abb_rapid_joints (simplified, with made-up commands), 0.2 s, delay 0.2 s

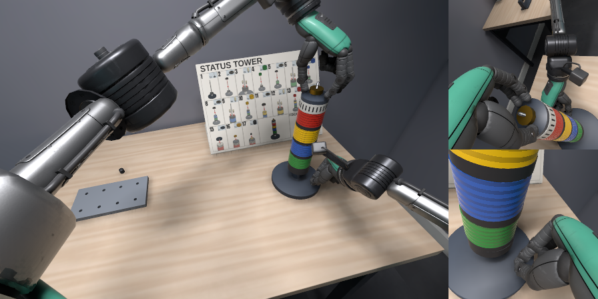R joints 67 31 -74 92 33 -54 79, 594 -4 790, 4 39 -92, 100 -7 2, 0, tips 14 43 123, 17 50 125, 6 45 63, -10 43 56, -22 42 51. L joints 102 15 -64 47 106 -94 -61, 602 44 1055, 1 1 -100, 14 99 1, 33, tips 15 -23 124, 24 -71 125, 6 -72 125, -10 -40 66, -21 -39 59. Torso joints 208. Base. Head 25 33. Camera 152 38 1263, 66 35 -66, 41 -91 -7
T_ROB_R: MoveAbsJ [66.6,31.4,-74.4,92.3,33.5,-53.8,79.0], v10, fine, tool0;
T_ROB_R: g_MoveTo 0.0;
T_ROB_R: Set_thumb [13.6,42.6,122.8];
T_ROB_R: Set_index [17.0,49.8,125.2];
T_ROB_R: Set_middle [6.2,45.3,62.7];
T_ROB_R: Set_ring [-10.5,42.6,56.4];
T_ROB_R: Set_little [-21.7,41.8,51.3];
T_ROB_L: MoveAbsJ [101.5,15.2,-64.2,47.3,106.3,-93.9,-61.3], v10, fine, tool0;
T_ROB_L: g_MoveTo 33.2;
T_ROB_L: Set_thumb [15.1,-23.3,124.1];
T_ROB_L: Set_index [23.8,-71.1,125.1];
T_ROB_L: Set_middle [6.4,-71.9,124.8];
T_ROB_L: Set_ring [-9.9,-40.1,65.7];
T_ROB_L: Set_little [-21.4,-38.9,59.3];
Set_torso [207.6];
Set_base [0.0,0.0,0.0];
Set_head [24.6,32.8];

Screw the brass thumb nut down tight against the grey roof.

T_ROB_R: MoveAbsJ [65.9,31.2,-75.0,91.1,33.3,-53.3,78.8], v60, fine, tool0;
T_ROB_R: Set_thumb [17.5,62.9,113.8];
T_ROB_R: Set_index [21.9,26.7,114.0];
T_ROB_R: Set_middle [6.2,44.9,63.0];
T_ROB_R: Set_ring [-10.2,42.8,56.4];
T_ROB_R: Set_little [-21.2,41.8,51.3];
T_ROB_L: MoveAbsJ [99.3,23.8,-65.5,64.8,98.6,-80.6,-32.4], v400, fine, tool0;
T_ROB_L: g_MoveTo 28.5;
T_ROB_L: Set_thumb [15.2,-24.5,124.4];
T_ROB_L: Set_index [23.7,-69.6,125.2];
T_ROB_L: Set_middle [6.4,-70.4,125.0];
T_ROB_L: Set_ring [-9.9,-40.4,66.4];
T_ROB_L: Set_little [-21.4,-39.0,59.7];
